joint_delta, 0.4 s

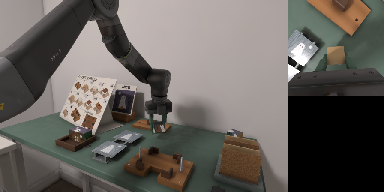R joints 3 57 64 6 53 -50, 697 -78 70, 11 8 -99, 69 -72 2, 47. Torso joints 470. Base. Camera 12 -379 366, 86 47 -20, 48 -88 1

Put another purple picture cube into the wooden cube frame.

R462541429369641518490 B500500500
